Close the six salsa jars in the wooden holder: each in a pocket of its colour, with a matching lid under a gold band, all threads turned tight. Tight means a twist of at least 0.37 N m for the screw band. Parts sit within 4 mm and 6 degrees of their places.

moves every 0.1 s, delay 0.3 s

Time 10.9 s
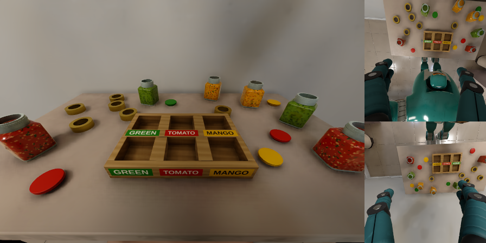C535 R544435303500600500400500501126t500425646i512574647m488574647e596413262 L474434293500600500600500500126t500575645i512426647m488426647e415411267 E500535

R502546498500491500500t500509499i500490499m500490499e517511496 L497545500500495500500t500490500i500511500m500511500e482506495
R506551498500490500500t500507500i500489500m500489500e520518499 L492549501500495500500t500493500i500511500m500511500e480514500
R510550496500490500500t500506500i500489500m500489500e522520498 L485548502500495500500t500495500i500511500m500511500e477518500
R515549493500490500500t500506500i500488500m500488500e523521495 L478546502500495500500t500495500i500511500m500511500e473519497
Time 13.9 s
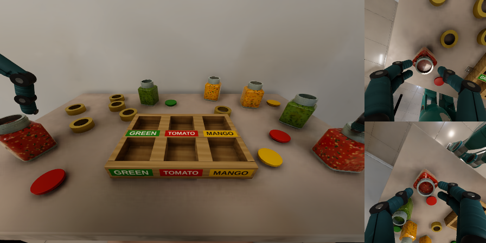C535 R572526289500600500418500443045t500469645i512531647m488531647e629444245 L425525296500600500594500534046t500532645i512469647m488469647e372445248 E500535

Rt500524490i500481494m500482494 Lt500476490i500518494m500519494
Rt500532485i500476491m500476491 Lt500469485i500524491m500525491
hold
Ri500476491m500475491 Lt500469485i500524491m500525491
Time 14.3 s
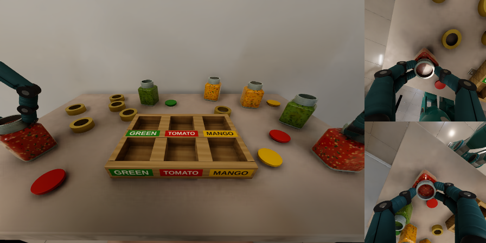C535 R572529289500600500418500443033t500475645i512525646m488525646e629446246 L425528296500600500594500534033t500525645i512475646m488475646e372447249 E500535

hold
Lt500470486
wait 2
R497489500500499500500
R492477501
R479470506500499499500
R465472510500498499500e480488527
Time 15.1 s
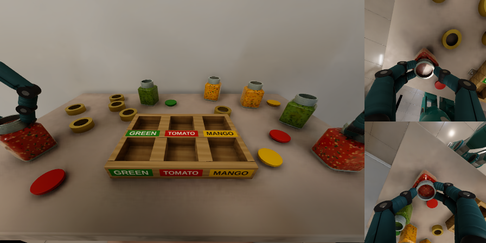C535 R572529289500600500418500443031t500476644i512524645m488524645e629446246 L425528296500600500594500534031t500524644i512476645m488476646e372447249 E500535

R454482513500497500500e473491537
R450492514e467496541
R449498515500498500500e463500542
R450498515500498500500e461500537
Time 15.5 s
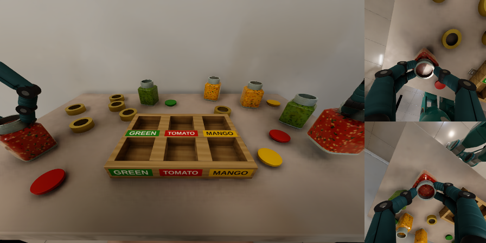C535 R564518292500600500419500442031t500476644i512524645m488524646e625442251 L425528296500600500594500534031t500524644i512476646m488476646e372447249 E500535

R449500514500498500500e459502534
R449498514501497501500e457501530
R448499514500497501500e455502528
R449500514500498500500e454504524
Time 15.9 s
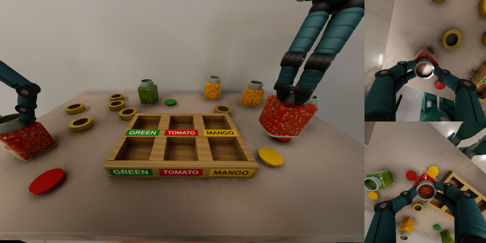C535 R542516298501600499421500439031t500476644i512524645m488524646e609441269 L425528296500600500594500534031t500524644i512476645m488476646e372446249 E500535

R450499514501498500500e453504520
R451500514501498501500e454504516
R460504511500498501500e461506512
R471505508
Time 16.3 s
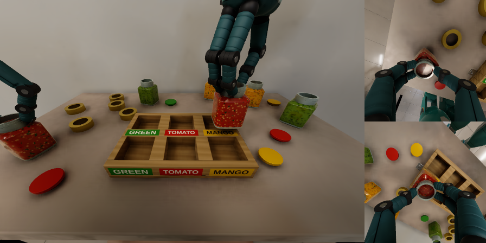C535 R519516304501600499423500436031t500476644i512524645m488524646e589442282 L425528296500600500594500534031t500524644i512476646m488476646e372446249 E500535

R484504504500499500500
R494501502
hold
hold
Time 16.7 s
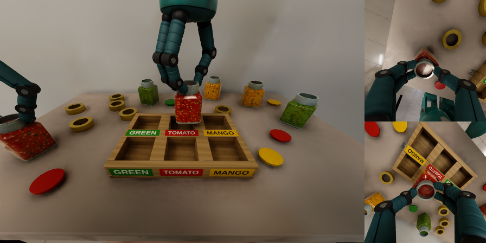C535 R502517309500600500425500434031t500476644i512524645m488524646e572445287 L425528296500600500594500534031t500524644i512476645m488476646e372446249 E500535

hold
hold
hold
R500503499500501502500
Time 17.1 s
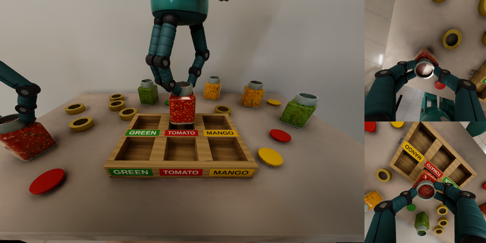C535 R500518309500600500425500434031t500476644i512524645m488524646e570445288 L425528296500600500594500534031t500524644i512476645m488476646e372446249 E500535

R500507499501503503500
R500510500
R500511500
R500512500
R500512500
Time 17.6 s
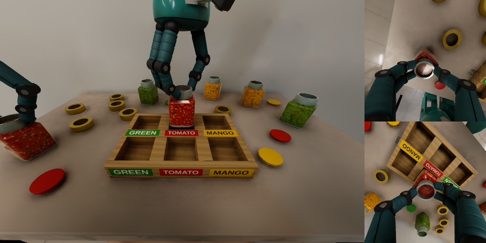C535 R500520309498600500424499436031t500476644i512524645m488524646e572446288 L425528296500600500594500534031t500524644i512476645m488476646e372446249 E500535

R500510500
R500507500
R500503500
hold
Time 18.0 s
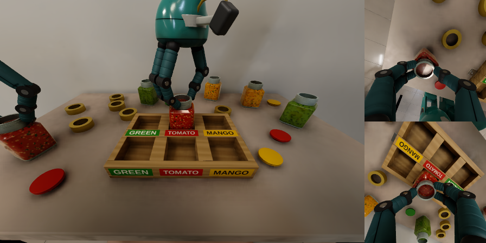C535 R500525309498600500423498436031t500476644i512524645m488524646e572449288 L425528296500600500594500534031t500524644i512476645m488476646e372446249 E500535

R500501499
hold
hold
R500501500
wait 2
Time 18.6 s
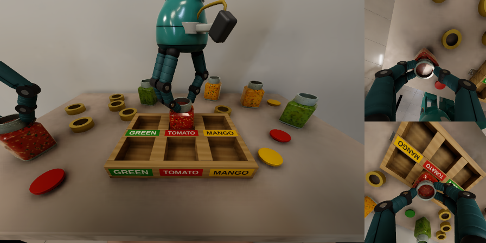C535 R500526309498600500423499436031t500476644i512524645m488524646e572450289 L425528296500600500594500534031t500524644i512476645m488476646e372446249 E500535

R500499500
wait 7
Rt500529487i500477492m500476491 L500499500
R500501500t500514495i500489497m500488497 L503488499500499500500
R500502499t500499500i500500501m500500501 L508477499500498500500
R500502499t500498500i500501500m500502500 L522471499500496500500
Rt500498500i500503500m500503500 L536472498500494500500
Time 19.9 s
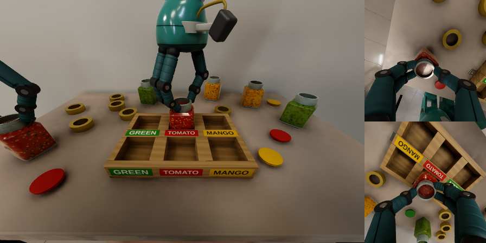C535 R500526309498600500423499436031t500476644i512524646m488524646e572450289 L425528296500600500594500534031t500524644i512476646m488476646e372446249 E500535

R501501500499499500500t500498500i500504500m500504500 L547481497500493500500
R501498500t500492500i500510500m500510500 L551492496500493500500e527495534
R500491500t500487500i500512500m500512500 L552498496500493501500e532495537
R501484501t500489501 L553498496500493500500e536496536
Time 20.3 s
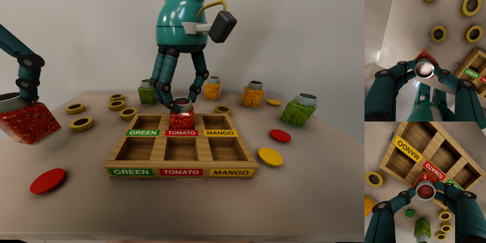C535 R500527309498600500424499435037t500473644i512526646m488527646e572451289 L437516295500600500591500541031t500524644i512476646m488476646e375443253 E500535

R510480506 L553499495500493500500e539498534
R519478512500499500500i500503501 L553498496500493500500e542498531
R531485520500498499500 L554499496500493500500e546498529
R540493525 L553499496500493499500e546498525
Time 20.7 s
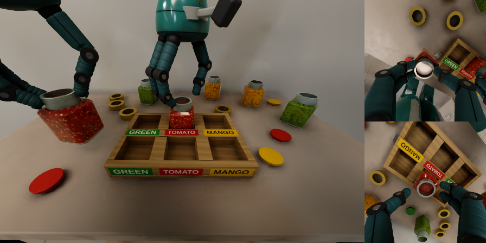C535 R501522310498600500424498435059t500461645i512537646m488538646e572449289 L459515293500600500587500550031t500524644i512476646m488476646e389441269 E500535

R545499528500499499500 L553499496500493499500e547499522
R544500528500498500500 L551500496500494500500e547500517
R544500529500498500500 L542502496500495500500e541501512
R544500528 L530504497501496499500
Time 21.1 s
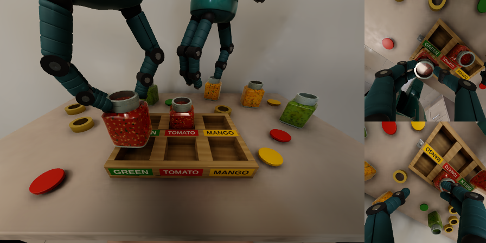C535 R515516319499600500425499434062t500460645i512540647m488539646e581446286 L483515291500600500581501559031t500524644i512476646m488476646e409440281 E500535

R543503527500499499500 L516505499500497499500
R542500528501498499500 L506501501
R543501528501498499500 L501499500
R542503527500498499500e505504498
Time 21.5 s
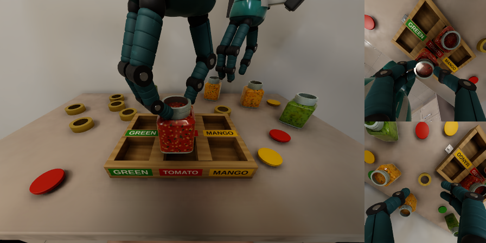C535 R535517331499600499427499432062t500460645i512540647m488539646e590448283 L499517290500600500576500565031t500524644i512476646m488476646e426441287 E500535

R533506521
R523509515
R512508508
R505503504
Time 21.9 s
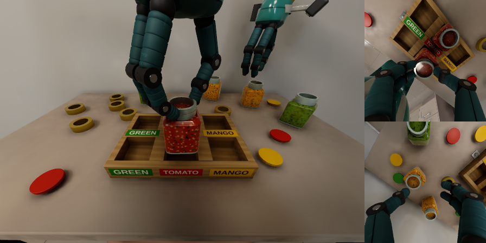C535 R553517343500600500429499430062t500460645i512540647m488539646e595451281 L500517290500600500576500565031t500524644i512476646m488476646e428442287 E500535

hold
hold
R499500500500499500500
hold
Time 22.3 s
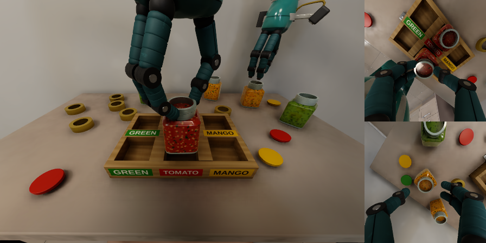C535 R558520346500600500429500430062t500460645i512540647m488539646e595453281 L500517290500600500576500565031t500524644i512476646m488476646e428442287 E500535

hold
hold
R500509500t500508500i500492500m500492501 L500502501499502500500
R500518501t500512500i500488500m500488501 L499506501499503500500
R500521501t500512500i500488499m500488500 L499510501499502500500
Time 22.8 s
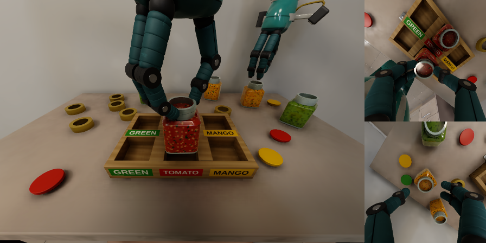C535 R558520346500600500430500429062t500460645i512540647m488539646e595453282 L500517290500600500576500565031t500524644i512476646m488476646e428442287 E500535

R500516501t500512500i500487500m500488500 L500511501
R500509500t500504499i500496499m500496499 L501512500
Rt500514496i500489497m500489497 L500512499
Rt500525489i500481493m500481493 L500511500
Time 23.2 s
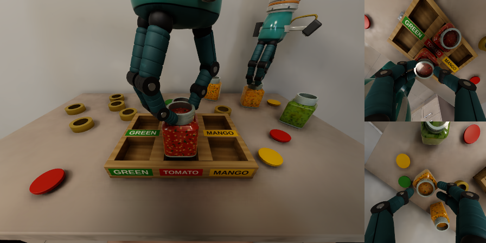C535 R558526347500600500430500429042t500470646i512530647m488529647e594456282 L500520290500600498578501563031t500524644i512476646m488476646e428444288 E500535

Rt500532485i500476491m500476491 L500508501
R500501500
Rt500531485i500475491m500475491 L500500500
hold
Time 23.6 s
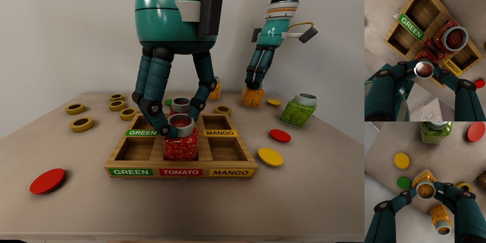C535 R558528347500600500430500429032t500475645i512524646m488524646e594458282 L500525290500600498578501563031t500524644i512476646m488476646e428447289 E500535

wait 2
R499489498 L500501500t500484495i500513496m500514496
R497478494 Lt500501500i500501500m500501500
R490471485501498500500e507479494 Lt500501500i500499500m500499500
R482472474500497500500 Lt500502500i500497500m500497500
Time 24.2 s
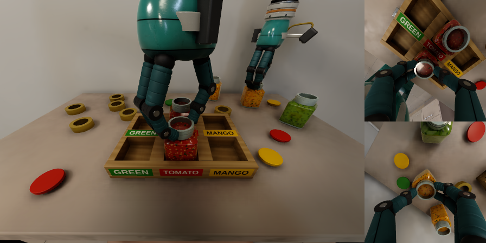C535 R558528347500600500430500429030t500476644i512524646m488523646e594458282 L500526290500600498578501563031t500524644i512476646m488476646e429447289 E500535

R477479466500496500500 L500500499t500503500i500496500m500496500
R474490461500496500500 L500497500t500508500i500492500m500492500
R473497459500497500500 L500491500t500514501i500488501m500489501
R473498459499497500500e502491496 L499485502t500511501
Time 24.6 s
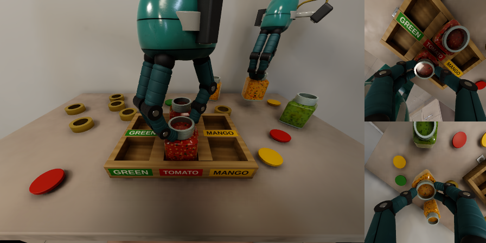C535 R553518340500600500431500427030t500476644i512524646m488524646e597450280 L500526290500600498578501563036t500526644i512474646m488474646e429447289 E500535

R472499459499496500500e499491498 L494485512m500494500
R472499459500496500500e497493500 L488487525500502500500
R472500459499497500500e495495502 L483492536500503500500
R473498460499497500500e492494503 L481495543501503500500
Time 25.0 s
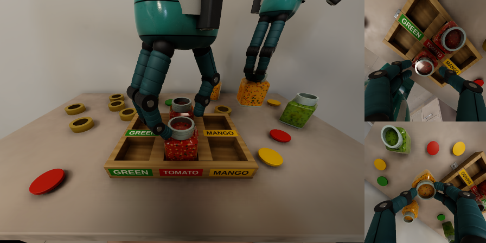C535 R542516322500600500435500424030t500476644i512524646m488524646e601446277 L500523291500600498578501563058t500538645i512464647m488464647e428446288 E500535

R473499460500496500500e489495505 L480497545501504500500
R473501460500496500500e486496507 L479498546500504500500
R479503468499497500500e487498506 L479498545500504500500
R485504478e490500505 L479497546501504500500
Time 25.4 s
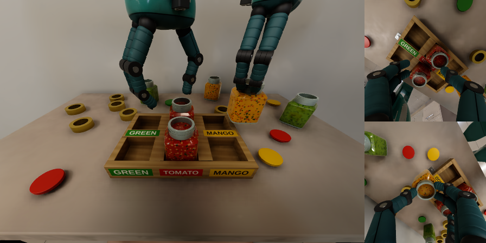C535 R530515305501600500440501420030t500476644i512524646m488524646e598444277 L493519305500600499580501560062t500540645i512461647m488461646e423445287 E500535

R492503488499499501500e494501503 L480497546501504500500
R497502495 L480500545501504500500
L481498545502504500500
L481499543501504500500
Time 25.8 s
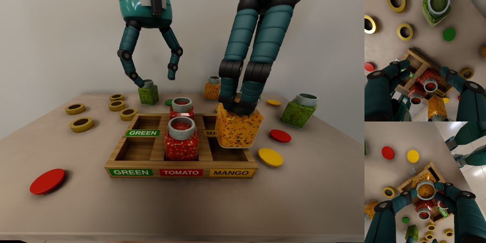C535 R520517291501600501443501418030t500476644i512524646m488524646e593442280 L484517325500600499583500555062t500540645i512461647m488461646e422448287 E500535

L484504534501503500500
R500500500 L489508524501502501500
L494506513
L497502505501501500500
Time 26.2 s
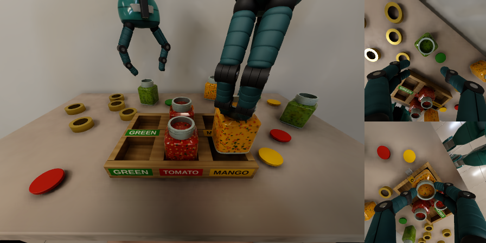C535 R519517289500600500444500417030t500476644i512524646m488524646e592443281 L475517345500600499587500550062t500540645i512461647m488461646e427452290 E500535

L499500501
hold
hold
hold
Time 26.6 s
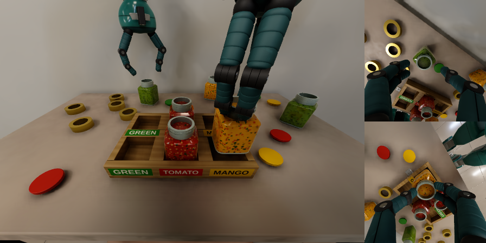C535 R519517289500600500444500417030t500476644i512524646m488524646e592443281 L472519352500600500588500548062t500540645i512461647m488461646e431455290 E500535

hold
R500503501499500500500 L500510500t500492500i500508500m500508500
R500507502498500501500 L500519500t500488500i500512500m500512500
R500510501t500530486 L500523500t500488500i500512500m500512500
R500511501 L500517500t500488500i500512500m500512500
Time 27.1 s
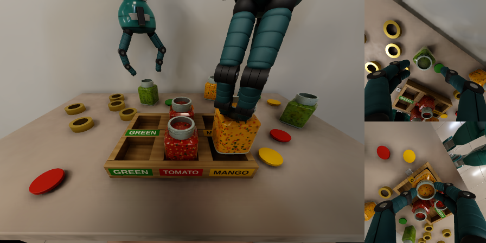C535 R519517289500600500444500417030t500476644i512524646m488524646e592443281 L472519352500600500588500548062t500540645i512461647m488461646e430455290 E500535

R500512500 L500510500t500496499i500503499m500503499
R500513499 Lt500486496i500511497m500510498
R500511500 Lt500475490i500519493m500519494
R500508501 Lt500468485i500526490m500525491
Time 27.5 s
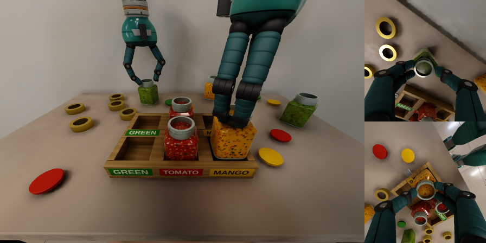C535 R519521290499600498444498417030t500476644i512524646m488524646e592446281 L472527352500600500588500548036t500527646i512474647m488473646e430459291 E500535

R500503501 Li500525491
R500501500 Lt500469485i500526491m500526491
hold
hold
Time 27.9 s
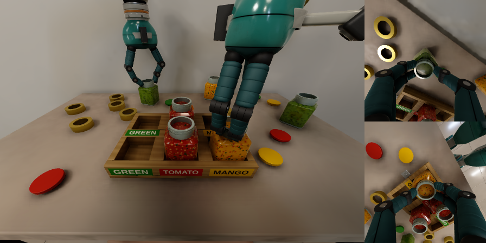C535 R519526290499600498444498417030t500476644i512524646m488524646e592449282 L472528352500600500588500548031t500524645i512476646m488475646e431460291 E500535

hold
R500499500
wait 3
R500501501t500519493i500484495m500484495 L500489497500499500500
Rt500503499i500497499m500497499 L500478493500498500500
R500501500t500499500i500501500m500501500 L503470481500496500500
R500501499500499500500t500498500i500502500m500502500 L505471466500494500500
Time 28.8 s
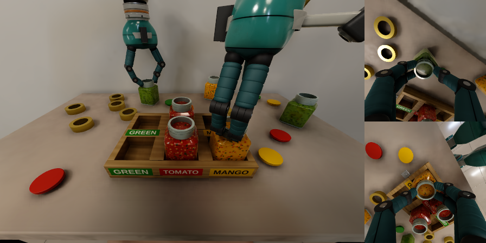C535 R519526290499600498444498417030t500476644i512524646m488524646e592449282 L472528352500600500588500548031t500524644i512476646m488476646e431460291 E500535

R500500499t500497500i500503500m500503500 L506481455500493500500
R500498499t500494500i500506500m500507500 L506492451499493500500
R500492500t500486500i500512500m500513500 L507498449499493500500
R500485502t500488501 L507498449500493500500
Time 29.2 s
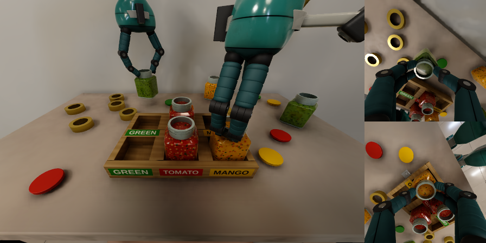C535 R519526290499600498444498417035t500474644i512526646m488525646e592449282 L473517343500600500585500553031t500524644i512476646m488475646e423452289 E500535

R501479512501502500500i500508501 L508498448499494500500
R503478524501505500500 L507499448499494500500e490489493
R505485538501508500500 L507500449499493500500e493489494
R506493548501509500500m500501501 L507501451499493500500e495492495
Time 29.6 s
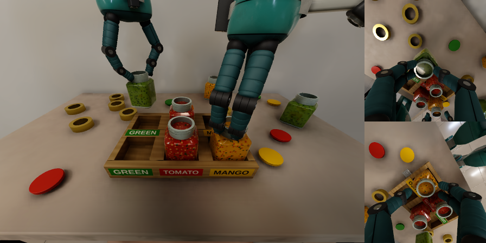C535 R519523290499600498444498417056t500462645i512536646m488536646e593447282 L476515321500600501579500561031t500524644i512476646m488475646e413446284 E500535

R507499552501509499500 L506503460499494500500e498495498
R507500554502509499500 L504504471499496500500
R507502554502510500500e486507507 L502504484499498500500
R507500554502510500500e483505507 L502500495
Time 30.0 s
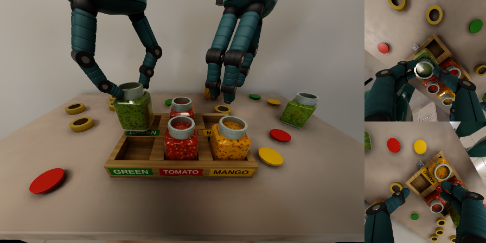C535 R521516305499600500436499423063t500460645i512539647m488539646e592445281 L479515299499600501572500569031t500524644i512476646m488475646e409442282 E500535

R507500553502509500500e479507508 L501500499
R507502552502509500500e475510510
R506500553503509500500e470510509
R506503550503509500500e464513509
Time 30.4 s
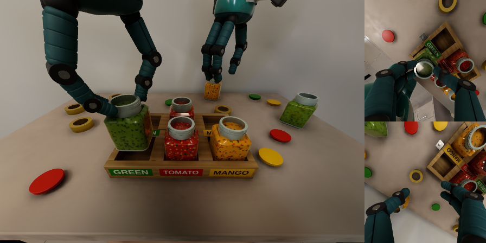C535 R525516329499600502426501433063t500459645i512539647m488540647e585448285 L480516291500600501570500572031t500524644i512476646m488475646e409441281 E500535

R505506540502507500500e465514507
R503510530502506500500
R502509517
R501503508
